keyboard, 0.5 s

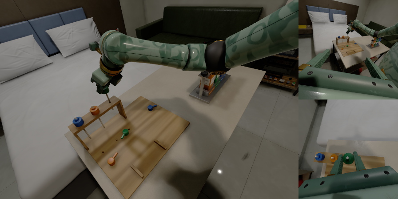R -216 297 421, -54 80 27, 45 0 89, 31. L -18 85 -228, -25 35 90, 97 6 25, 110. Base. Camera 509, -8 67 74, 99 12 0

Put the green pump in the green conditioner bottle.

R> d32 r80 w11 x10
